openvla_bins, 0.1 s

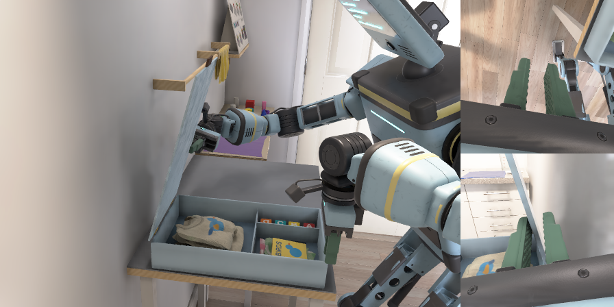R -117 -17 1124, -27 33 -90, -93 -35 15, 15. L 194 193 783, -4 92 38, 15 -37 92, 18. Base. Camera 648, 4 -92 -38

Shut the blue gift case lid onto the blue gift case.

128 128 128 128 128 128 34 128 128 128 128 128 128 42 128 128 128
